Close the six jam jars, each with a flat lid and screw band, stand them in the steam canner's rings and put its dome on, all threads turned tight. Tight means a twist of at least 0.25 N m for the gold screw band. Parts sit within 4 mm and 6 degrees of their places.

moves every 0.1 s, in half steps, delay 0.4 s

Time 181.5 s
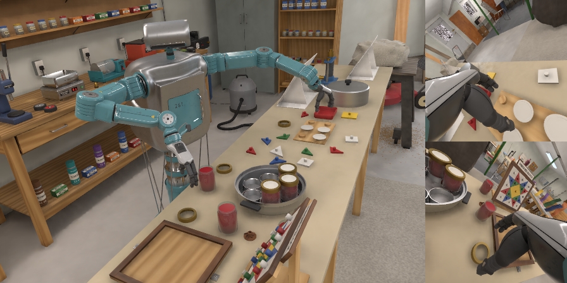C526 R462668518500600500548500413088t515495625i524598625m506599626e380597535 L630668669500600500413500450080t515501624i524406626m507405626e557605708

L499538504
L499556508500498500500
L499566508
L498566506500498500500
L499560502
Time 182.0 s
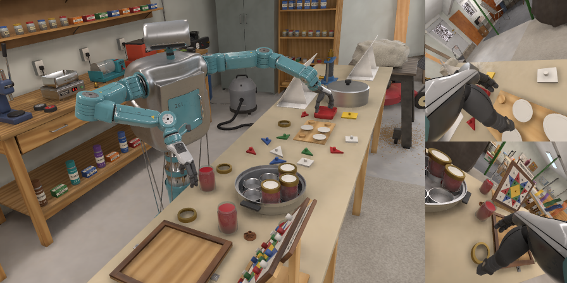C526 R461668518500600500548500413088t515495625i524598625m506599626e379597535 L630671669500600500413500450080t515501624i524406626m507405626e558607708

L500548500
L500536500
L500520500
hold
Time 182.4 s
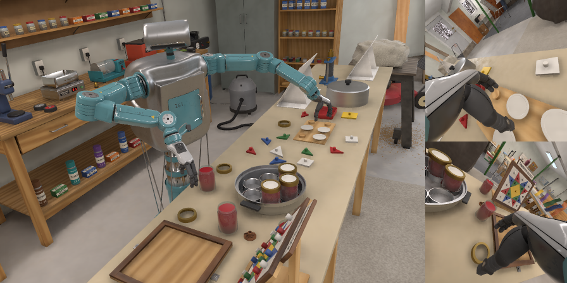C526 R462668518500600500548500413088t515495625i524598625m506599626e379597535 L630683670500600500414500449080t515501624i524406626m507405626e558611706

hold
hold
hold
L507508490
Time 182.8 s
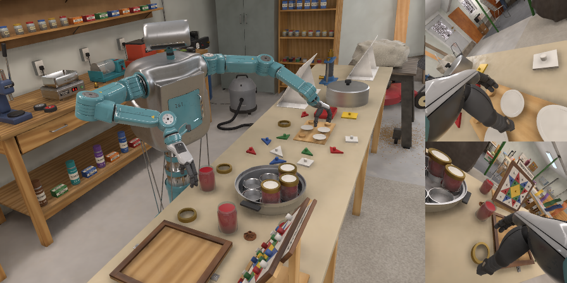C526 R462668518500600500548500413088t515495625i524598625m506599626e379597535 L630690670500600500414500449080t515501624i524406626m507405626e558615704

L512518483
L509526484
L505526491
L501526496
L500524500
L500516500
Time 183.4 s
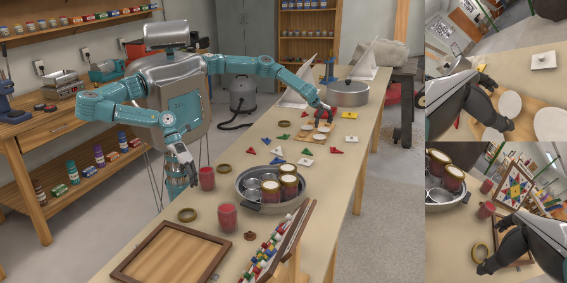C526 R461668518500600500548500413088t515495625i524598625m506599626e379597535 L631691668500600500414500449080t515501624i524406626m507405626e558616701

hold
hold
Lt500497500i500502500m500502500
Lt500495500i500504500m500504500
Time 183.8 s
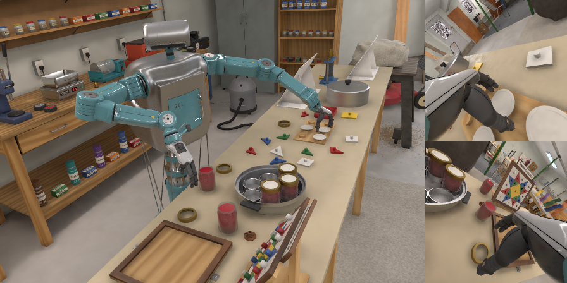C526 R462668518500600500548500413088t515495625i524598625m506599626e379597535 L632697667500600500414500449080t515501624i524406626m507405626e557619697

Li500504500
Lt500495500i500504500m500504500
Lt500495500i500504500m500505500
Li500504500
Lt500496500i500505500m500505500
Lt500496500i500505500m500505500
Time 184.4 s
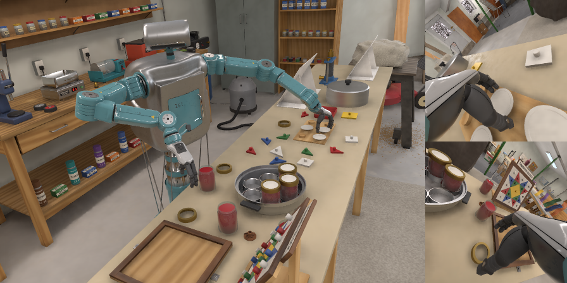C526 R462668518500600500548500413088t515495625i524598625m506599626e379597535 L632698667500600500414500449072t516497624i524409625m506409626e557620697

Lt500496500i500505500m500505500
Lt500499500i501500500m500501499
Li500499500
hold
Lt500498500i499500500
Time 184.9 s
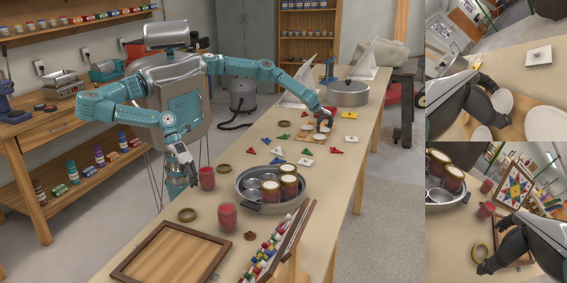C526 R462668518500600500548500413088t515495625i524598625m506599626e379597535 L632698667500600500414500449062t516492624i524415625m506415626e557620697

Li500501500
hold
hold
R508500521500502500500 L500476500e504480506
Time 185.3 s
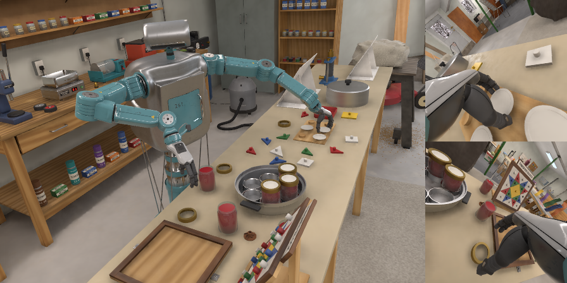C526 R462668518500600500548500413088t515495625i524598625m506599626e379597535 L632697667500600500414500449063t516493624i524414625m506415625e557620697

R519500546500504500500 L497454497502502501500
R530500570500504500500 L481444488500506500500
R537500587500506500500 L458450474500512500500
R542500598500508500500e588488493 L433458460500520500500
R543500602500508500500e600490496 L416470448502526501500
R543500602500508500500e606492502 L408474441501530503500
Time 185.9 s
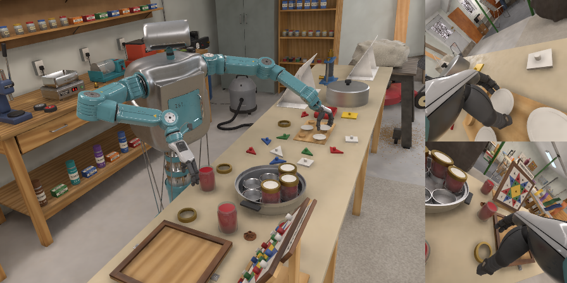C526 R463668522500600500547500412088t515495625i524598625m506599626e382596535 L632693667500600500414500449063t516492624i524414625m506415625e558616698

R541502601499508502500e614498511 L406478440501530503500
R544498600500508500500e619500523 L406474440499530502500
R542500604502508501500e616506531 L403476442499528502500
R543502602502508501500e615508541 L406476440499528502500
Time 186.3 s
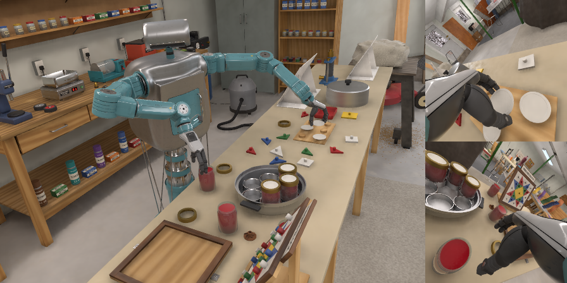C526 R472667542500600500543500410088t515495625i524598625m506599626e399595533 L619684659501600500408501461063t516492624i524414625m506415625e557610707

R544504600500508500500 L406476439499530502500
R542514599500508500500 L409478444501530503500e504490480
R538528592500508500500 L416478448501526503500e505490472
R527558565500508500500 L434482458501520503500e505490478
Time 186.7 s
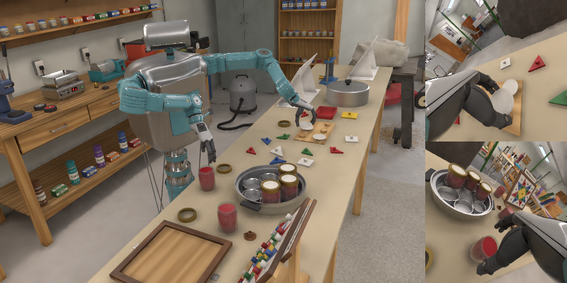C526 R480668563500600500537500407088t515495625i524598625m506599626e423595537 L599679647501600501402501481063t516492624i524414625m506415625e557608710

R514582534500508500500 L453488470499514502500e503494484
R505584512 L476494484500508500500
R501574504501502498500
R500560500
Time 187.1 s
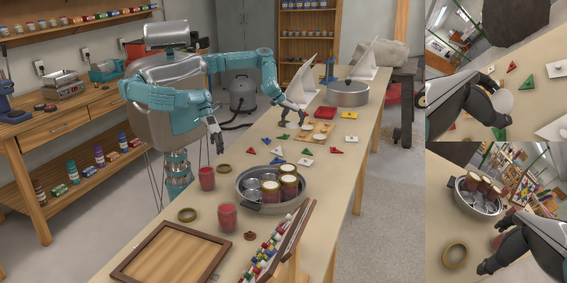C526 R489670583500600500531500405088t515495625i524598625m506599626e445600549 L580674636501600501400500502063t516492624i524414625m506415625e558606707

R500546500
R500526500
hold
hold
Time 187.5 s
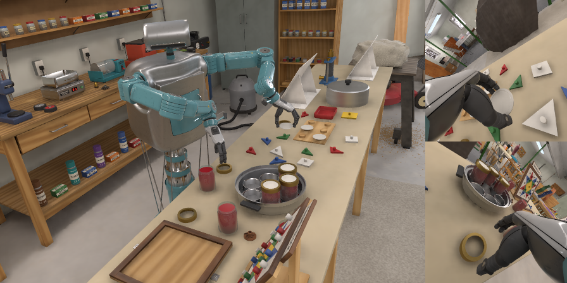C526 R491687588500600500527500404088t515495625i524598625m506599626e452611554 L574672631501600501400501508063t516492624i524414625m506415625e558605704

hold
hold
R512508502
R523518505
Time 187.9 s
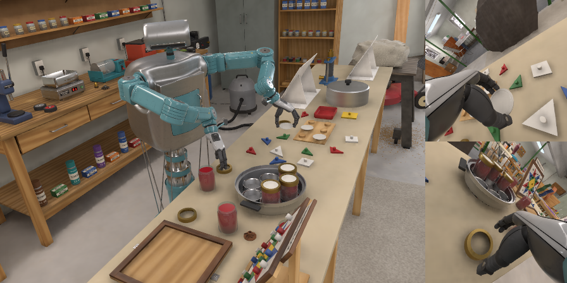C526 R491693588500600500527500404088t515495625i524598625m506599626e452615555 L574672632500600501400500508063t516492624i524414625m506415625e558605704

R521526507e513510517
R511526504t500502500i500497500m500498500e509512511
R504526501t500504500i500495500m500496500e500520506
R500526500t500504500e495526503
R500516500500500500500t500504500i500496500m500496500e496518501
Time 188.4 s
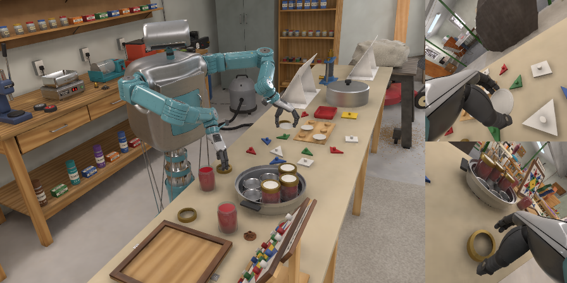C526 R493695589500600500527500404088t515495625i524598625m506599626e453617557 L574672632500600501400500508063t516492624i524414625m506415625e558605704

R500506500t500504500i500496500m500496500
Rt500504500i500495500m500496500
Rt500504500i500496500m500495500
Rt500504500i500495500m500495500
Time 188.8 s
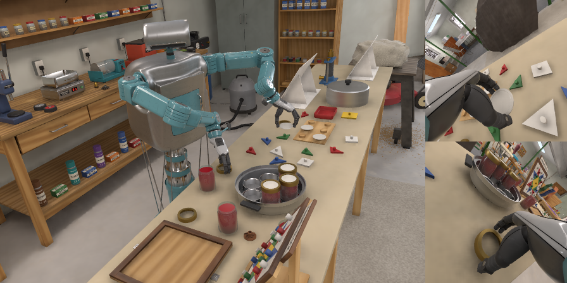C526 R495700589500600500527500404081t515499625i524594626m506596626e453620559 L574672631500600501400500508063t516492624i524414625m506415625e558605704

Rt500501500i500500499m500495500
Rt500498500i500501500m500495500
Rt500501500i500499500m500500499
Rt500515500i500492501m500495499
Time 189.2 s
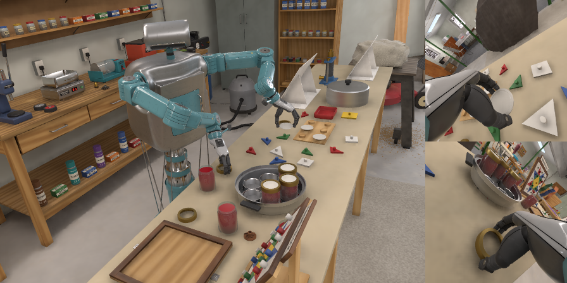C526 R495701589500600500527500404072t515503625i524589625m506591626e453621559 L574672632500600501400500508063t516492624i524414625m506415625e558605704

Rt501529498i499486500m500489498
Rt502537495i499482499m500484497
Rm500483497
Rt503535494i498480498m500482497
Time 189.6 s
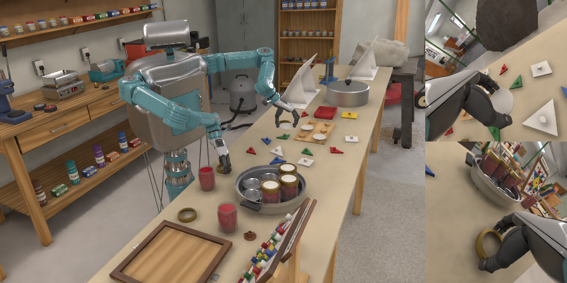C526 R495701589500600500527500404071t515502625i524589625m506587626e453621559 L574672632500600501400500508063t516492624i524414625m506415625e558605704

R500488500 L490500493500504500500
R500466500 L472500476500510500500
R501446498500496500500i498481498 L449498456500520500500
R499432497500490500500 L431496440500526500500
R500418500500476500500e488434477 L421494431500532500500e503494438
